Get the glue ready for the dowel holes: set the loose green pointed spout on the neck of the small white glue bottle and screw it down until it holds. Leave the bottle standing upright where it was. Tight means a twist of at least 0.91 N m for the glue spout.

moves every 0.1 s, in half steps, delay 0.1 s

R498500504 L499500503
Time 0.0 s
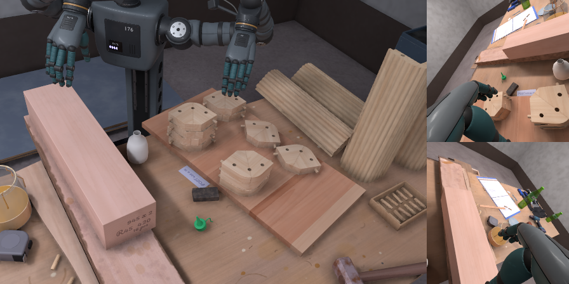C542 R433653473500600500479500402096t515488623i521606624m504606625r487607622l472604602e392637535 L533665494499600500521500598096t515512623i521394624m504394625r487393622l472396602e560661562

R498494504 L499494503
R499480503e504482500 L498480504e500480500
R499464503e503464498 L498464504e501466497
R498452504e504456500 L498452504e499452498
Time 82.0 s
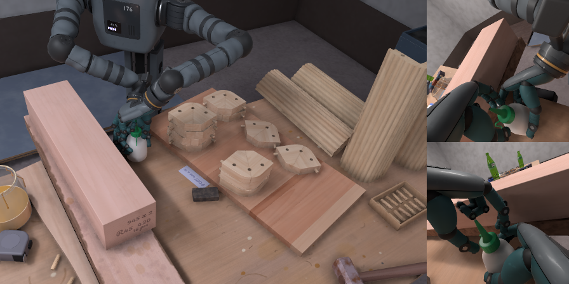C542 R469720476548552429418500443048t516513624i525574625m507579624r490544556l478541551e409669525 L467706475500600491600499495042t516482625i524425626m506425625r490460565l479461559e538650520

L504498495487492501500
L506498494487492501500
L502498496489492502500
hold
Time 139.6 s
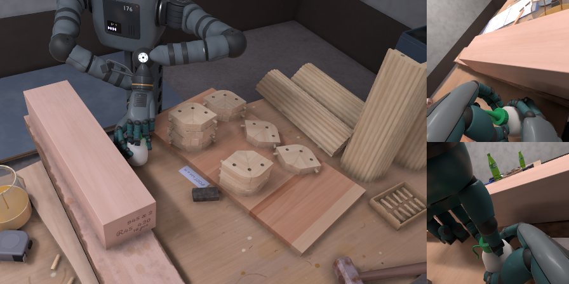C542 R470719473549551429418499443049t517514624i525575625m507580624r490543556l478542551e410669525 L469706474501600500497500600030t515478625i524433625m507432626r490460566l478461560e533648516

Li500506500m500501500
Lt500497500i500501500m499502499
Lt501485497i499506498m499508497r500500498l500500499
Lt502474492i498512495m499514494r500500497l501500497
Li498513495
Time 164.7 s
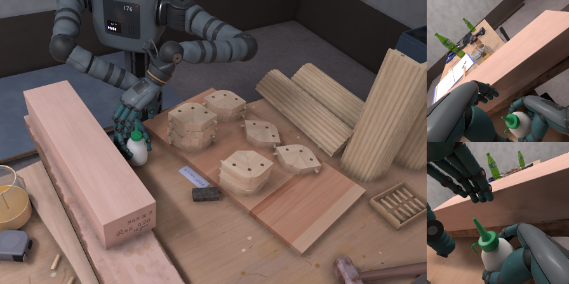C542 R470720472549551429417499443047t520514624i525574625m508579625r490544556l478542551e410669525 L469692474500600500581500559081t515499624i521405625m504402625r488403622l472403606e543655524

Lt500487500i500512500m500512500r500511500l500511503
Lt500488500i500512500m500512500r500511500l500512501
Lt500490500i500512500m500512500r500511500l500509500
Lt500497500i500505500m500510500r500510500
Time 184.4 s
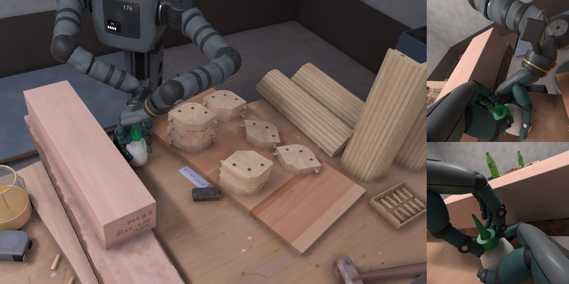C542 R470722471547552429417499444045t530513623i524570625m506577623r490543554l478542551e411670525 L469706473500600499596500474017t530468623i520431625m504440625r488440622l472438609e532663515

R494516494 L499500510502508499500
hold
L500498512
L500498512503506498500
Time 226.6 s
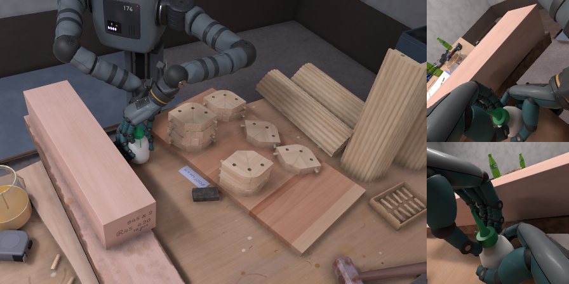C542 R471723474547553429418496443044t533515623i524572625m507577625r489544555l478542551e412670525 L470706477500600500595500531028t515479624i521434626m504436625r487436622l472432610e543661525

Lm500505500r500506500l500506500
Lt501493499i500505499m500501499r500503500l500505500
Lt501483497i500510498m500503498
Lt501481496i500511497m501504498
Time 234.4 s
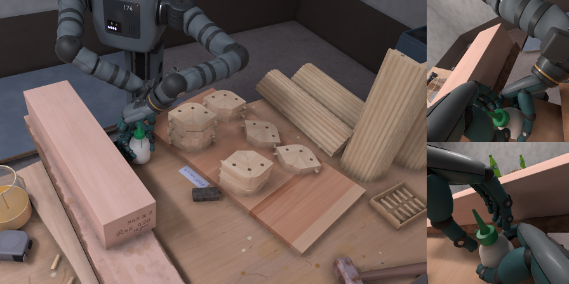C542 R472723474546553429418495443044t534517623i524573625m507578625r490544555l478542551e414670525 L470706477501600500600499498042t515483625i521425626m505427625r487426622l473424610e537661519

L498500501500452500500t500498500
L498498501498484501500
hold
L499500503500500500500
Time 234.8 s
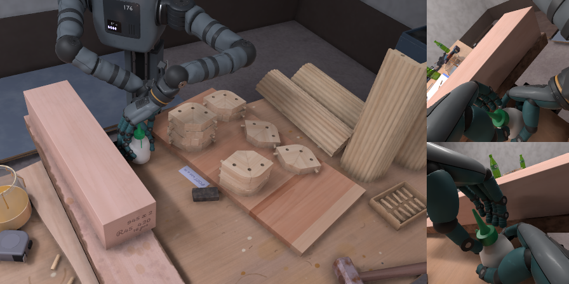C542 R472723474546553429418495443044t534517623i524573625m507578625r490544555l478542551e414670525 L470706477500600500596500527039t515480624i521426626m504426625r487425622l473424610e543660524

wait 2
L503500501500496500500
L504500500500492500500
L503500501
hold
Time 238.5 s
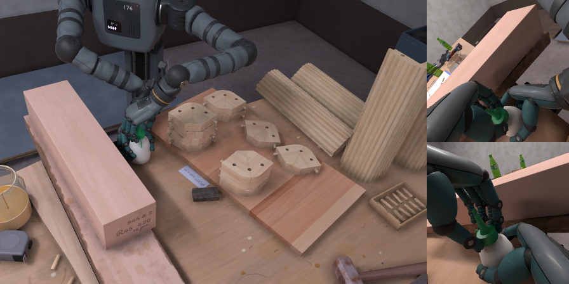C542 R472723474546553429418495443044t534517623i524573625m507578625r490544555l478542551e414670525 L471706477500600500595500530023t515474624i521435626m504436626r487442622l472441609e544660525

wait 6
L498500501500514500500
L499500498500538500500
L498500497500556500500t503470489i499522492
L496500498500562500500
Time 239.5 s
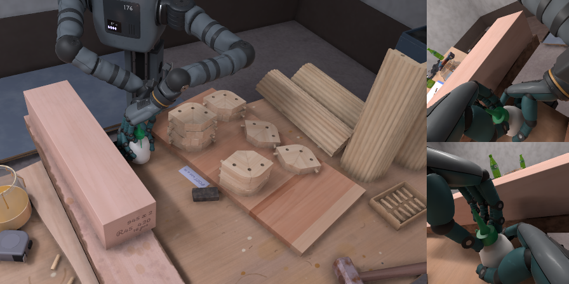C542 R472723474546553429418495443044t534517623i524573625m507578625r490544555l478542551e414670525 L471706476500600500599500512022t519473624i520434626m504437625r487442622l472441609e542661524

L496500498499564498500t497470489
L495500499499564498500t493470489m500506498e449500461
L496498500500550500500t489471489i501523491m500504498
L497498502500526500500t485472489i501524491
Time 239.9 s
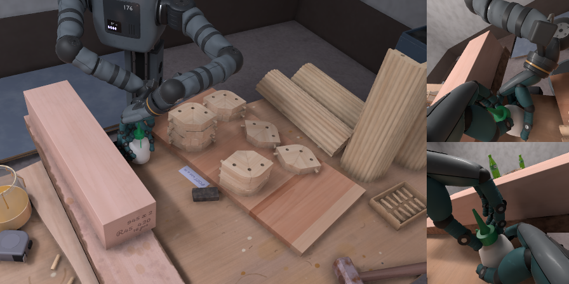C542 R472723474545553428417495444044t534517623i524573625m507578625r490544555l478542551e414671526 L470706476500600500594500467019t528472624i519434626m504441624r487442622l472441609e533662516

Lt483472489
hold
Lt482472488m501502499
R498520504 L498500504500506500500t481472488
R497520502 L499500505500512500500
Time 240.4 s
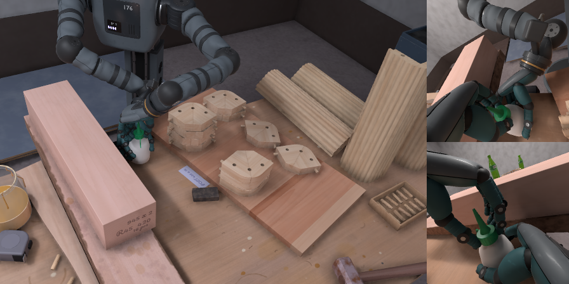C542 R472723474545553428417495444044t534517623i524573625m507578625r490544555l478542551e414671526 L470706476500600500592500462019t526472624i520433626m504441624r487442622l472441609e530662514

R495520499 L499500505500518500500t482471488
R494520497 L499500505502520499500
R492520495 L500500507501520497500
R491520493 L501500506499520498500
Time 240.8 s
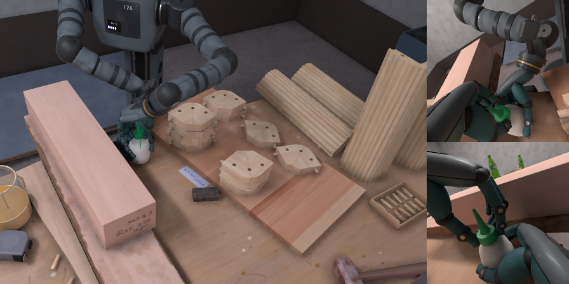C542 R472723474545553428417495444044t534517623i524573625m507578625r490543555l478542551e414671526 L470706476500600500589500454021t523472624i520433626m504440625r487442622l472441609e528662513

R490520492 L500500504500520500500
R488520488 L501500506502522499500
L501500506502518499500
R488520491 Lm502506497
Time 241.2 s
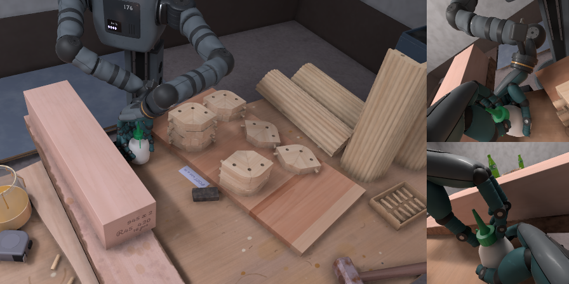C542 R471723474545553428417495444044t534516623i524572625m507577625r490543555l478542551e414671526 L470706476500600500582500443021t522472624i520433626m503438625r487442622l472441609e526663511

hold
hold
R503520501 L495500503501512497500
R512518509 L488500500501520497500
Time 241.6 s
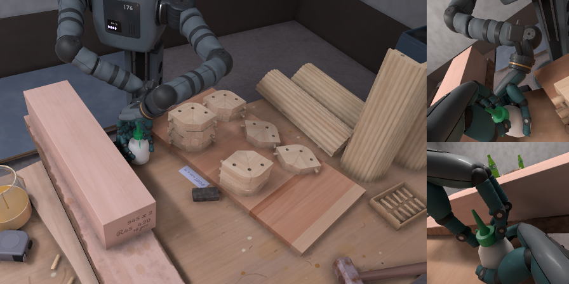C542 R471723473545553428417495445044t534515623i524572625m507577625r490543555l478542551e414671526 L470706476500600500581500441021t522472624i520433626m503438625r487442622l472441609e525663511

R514518508 L488500500500530500500
R514520508 L491500505500534500500i500524491m501503499
L494498506500524500500
Lt490470488m500500501
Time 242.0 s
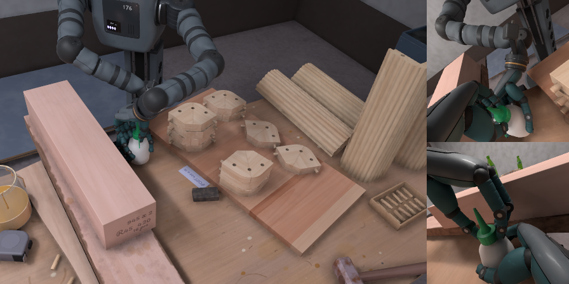C542 R471723473544553427416495446044t534517623i524573625m507578625r490544555l478542551e415671526 L469706476501600501569500428020t516473624i521434626m504441624r487442622l472441609e519662508

R511520507
hold
L501500502500500500500
hold
hold
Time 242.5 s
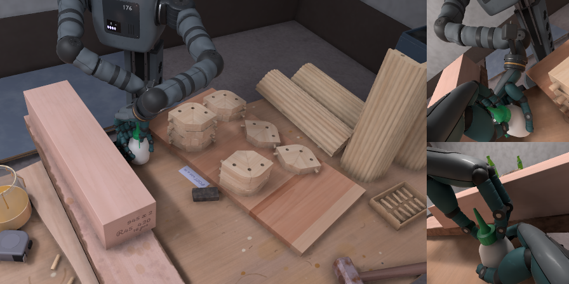C542 R472723473544553427416495445044t534517623i524573625m507578625r490544555l478542551e415671526 L469706475500600501569500428021t516473624i521434626m504441624r487442622l472441609e519662508

R511520507
L499500503500500500500
hold
hold
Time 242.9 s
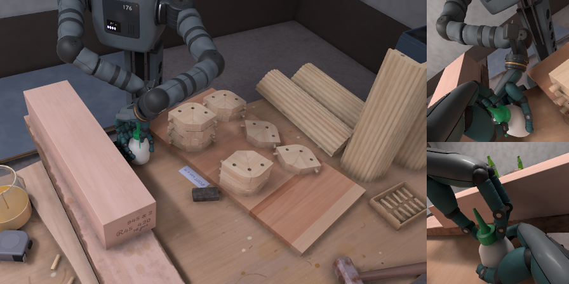C542 R472723473544553427416494445044t534517623i524573625m507578625r490544555l478542551e415671526 L470706475500600501571501430021t515473624i521434626m504441624r487442622l472441609e519662509

hold
Lt493472489i499522492
R509520507 L496498505497502499500t495486496i500511497
R506520506 L494498506497498499500t499500500i500500501
R503518505 Lt500501500i500499500m500499500r500499500l500499500
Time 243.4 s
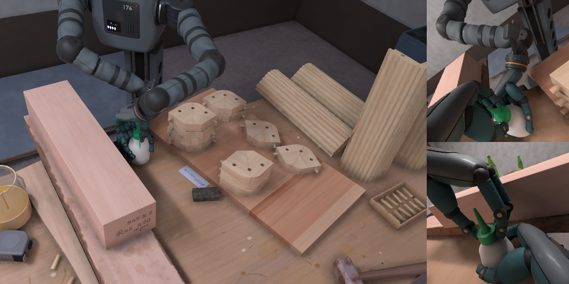C542 R472723474544553428417495445044t534517623i524573625m507578625r490544556l478542551e415671526 L469706476500600500572500430022t516475624i521434626m504441624r487442622l472441609e520662509

L498498504500500500500t499500500i500498500m500497500r500498500l500498500
R500516504 L500488504500490500500t498500499i500497499m500496500r500497500l500497500
R500514504 L505474504500480500500t498501499i500496500m500496500r500496500l500496500
R500510504 L504464502500480500500t499505499i500492499m500488500r500488500l499487500
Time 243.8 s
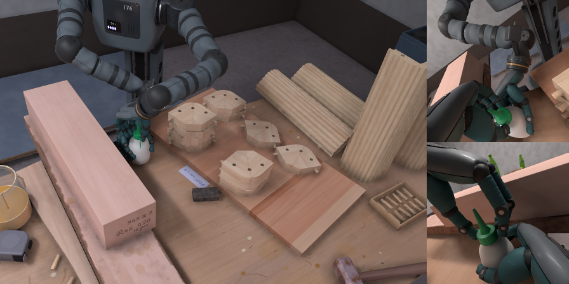C542 R472723474546553429418495443044t534516623i524573625m507578625r490544556l478542551e414670525 L470704476500600500576500435028t515479625i521432626m504438624r487440622l472438609e522662510

R500506504 L502458503499486498500t500510500i500490500m500486501r500483500l499484500
R500502504 L501446502499484498500t500506501m500487501l500487500
R500500504 L504434502500480500500i500497500r500492500l501492500
R499498503 L517436501500476500500t500499500l501496500
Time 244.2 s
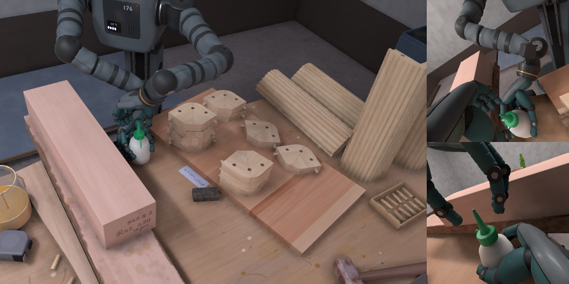C542 R472723474546553429418495443044t533516623i524573625m507578625r489544556l478542551e414670525 L470694476500600500584500446048t515486625i521421626m504424625r487423622l472422609e525659511

R499500503 L530444499500472500500
Re500500500 L538454494500470500500e529476518
Re497510502 L542460492500468500500
L544464492500468500500
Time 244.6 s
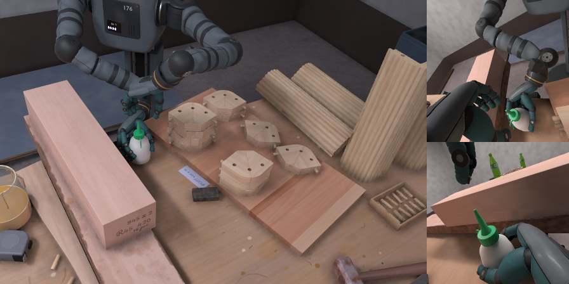C542 R472723474547553429418496443044t532516623i524573625m507578625r489544556l478542551e414670525 L478682475500600500594500465048t515485624i521422626m504422625r487421622l473419609e531654514

L544464492500470500500
L541468494500472500500
L536472495499474498500
Rt489529493m499484495 L527476495499480498500
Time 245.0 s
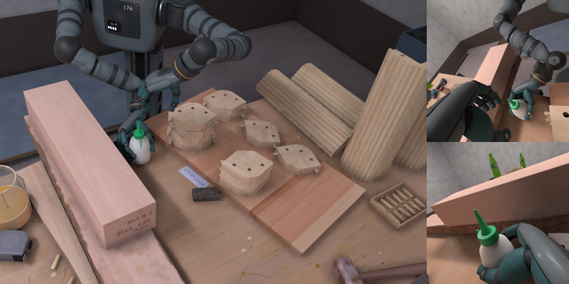C542 R472723474547553429418496443044t532516623i524573625m507578625r489544556l478542551e413671525 L487675473500600500599500487048t515485624i521422626m504422625r487421622l473419609e537651519

L521482497500486500500
L510490501500492500500
L502496503
hold
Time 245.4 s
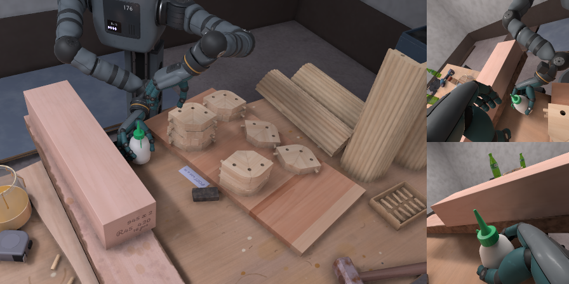C542 R472723474547553429418496443044t532516623i524573625m506578625r489544555l478542551e413671525 L491671472500600500600500496048t515485624i521422626m504422625r487421622l473419609e540650521

hold
R498502504t495515498i499493498m500492498
Rt500501500i500500501m500499500r500500501
Rt500499500i500501500m500501500
Rt499499500i500501500m500502500
Rt499499500i500502499m500502500
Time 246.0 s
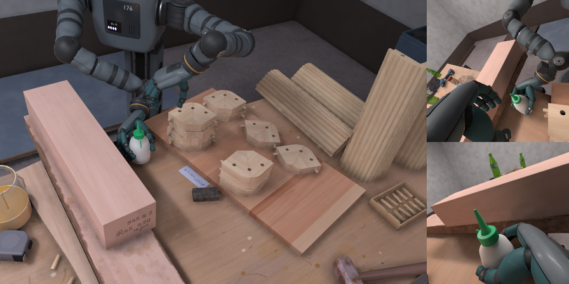C542 R472723474547553429418496443048t533514623i524574626m506579625r489544556l478542551e413671525 L491671472500600500600500496048t515485624i521422626m504422625r487421622l473419609e540650521

R498500504t499498500i500502500m500502500
Rt493492501i500512500m500507500r500498503l501498502
Rt487485501i500517500m500513500r500499503l500499503
Rt487490501i500514500m500510500r500498506l501498506
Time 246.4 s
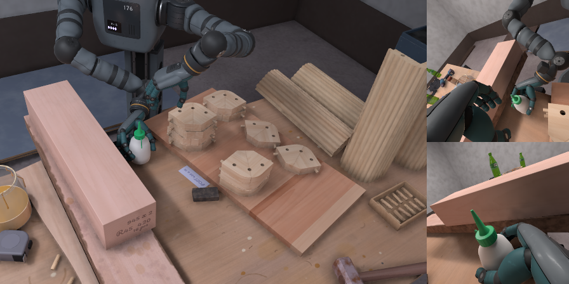C542 R472723474547553429418496443055t531510623i524579626m507583625r490543557l478541552e413671525 L491672472500600500600500496048t515485624i521422626m504422625r487421622l473419609e540650521

Rt490496500r500500504
Ri500501500r500500503l500500503
Rt497501500r500498504l500500502
hold
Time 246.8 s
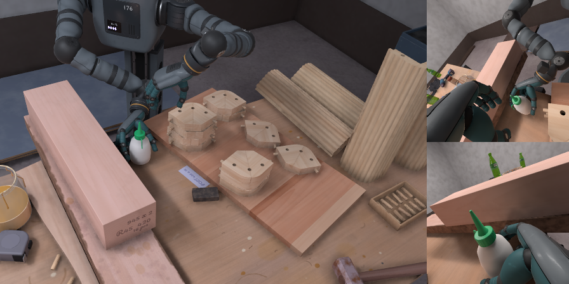C542 R472723474547553429418496443076t517501624i524593626m507592625r490542562l478539557e413671525 L491671472500600500600500496048t515485624i521422626m504422625r487421622l473419609e540650521

R496498505t499500500
R495496508l501500501
R493494509
R495494508
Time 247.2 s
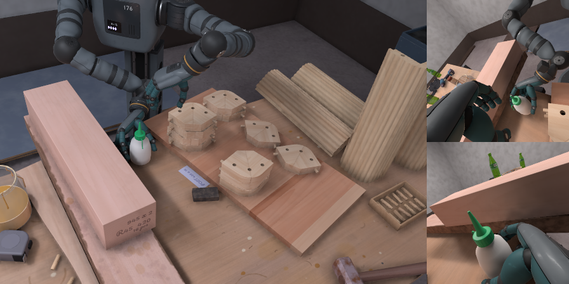C542 R471723475547553429418496443076t516501624i524592626m507592625r490540566l478539559e412671525 L491672472500600500600500496048t515485624i521422626m504422625r487421622l473419609e540650521

R495494508
R495494508
hold
R496498505
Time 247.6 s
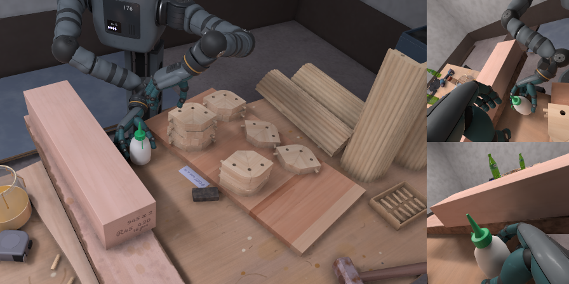C542 R471722476547553429418496443076t516501624i524592626m507592625r490540566l479539559e411670525 L491672472500600500600500496048t515485624i521422626m504422625r487421622l473419609e540650521

R496496505
R497496506
R495496508
R493494511
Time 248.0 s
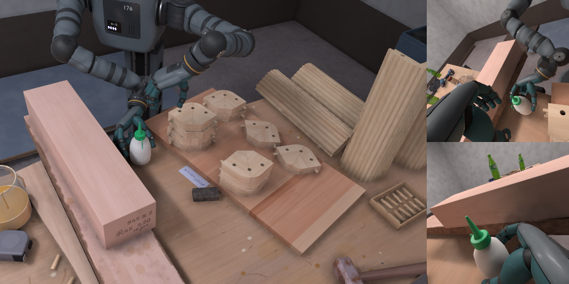C542 R470721476547553429418496443076t516501624i524592626m507592625r490540566l479539559e411670525 L491672472500600500600500496048t515485624i521422626m504422625r487421622l473419609e540650521

R489488516
R485484523
R481480527
R480474528e477494497
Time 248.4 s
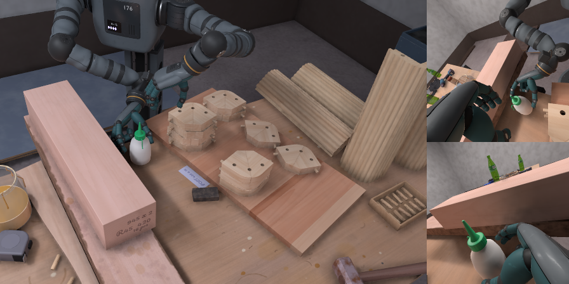C542 R468719480547553429418496443076t516501624i524592626m507592625r490540566l479539559e409668524 L491672472500600500600500496048t515485624i521422626m504422625r487421622l473419609e540650521

R480466528e471498498
R481458527e474496499
R485456523e478492499
R487460517e481494500 L499500503
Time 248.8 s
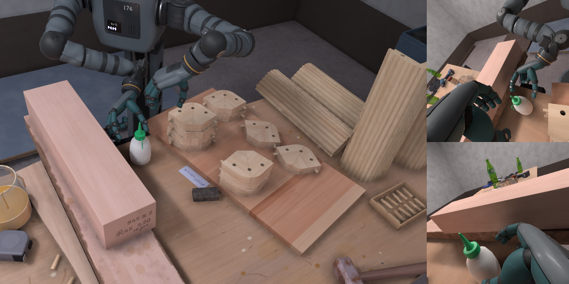C542 R464712486547553429418497443076t516501624i524592626m507592625r490540566l479539559e403667524 L491671472500600500600500496048t515485624i521422626m504422625r487421622l473419609e540650521

R489464513e484496500
R491470512e488496500
R493474511e491500501
R495482508
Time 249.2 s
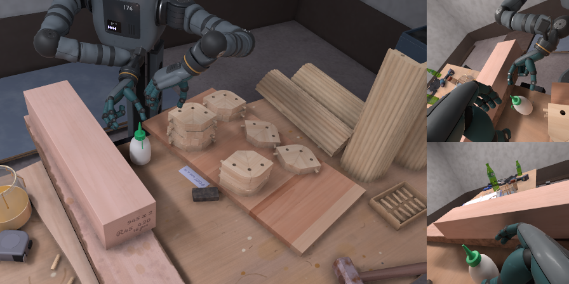C542 R462704488547553429418496443076t516501624i524592626m507592625r490540566l479539559e399665524 L491672472500600500600500496048t515485624i521422626m504422625r487421622l473419609e540650521

hold
R498498504
hold
hold
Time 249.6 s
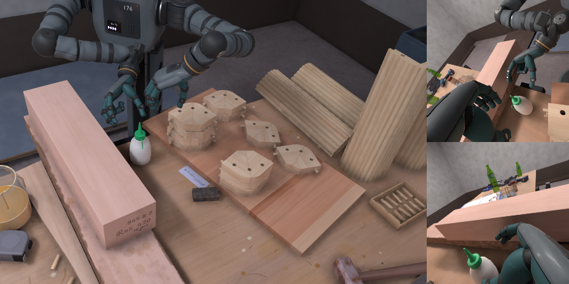C542 R461702489547553429418496443076t516501624i524592626m507592625r490540566l479539559e399665524 L491672472500600500600500496048t515485624i521422626m504422625r487421622l473419609e540650521

hold
hold
hold
hold
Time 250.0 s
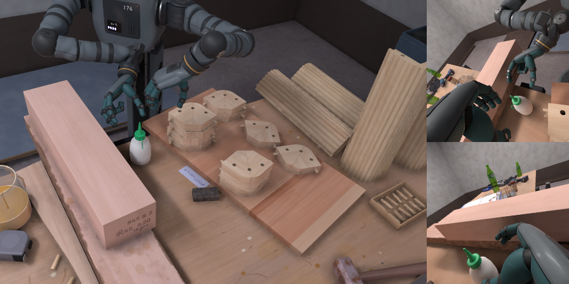C542 R461702489547553429418496443076t516501624i524592626m507592625r490540566l479539559e399665524 L491672472500600500600500496048t515485624i521422626m504422625r487421622l473419609e540650521

hold
hold
hold
hold
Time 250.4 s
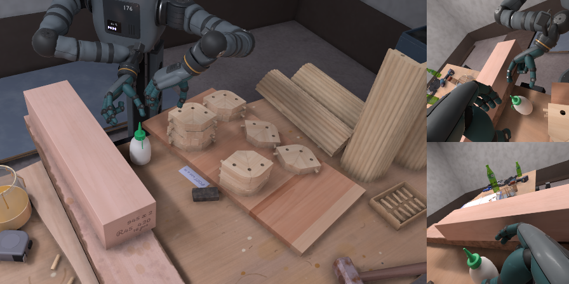C542 R461702489547553429418496443076t516501624i524592626m507592625r490540566l479539559e399665524 L491672472500600500600500496048t515485624i521422626m504422625r487421622l473419609e540650521

done
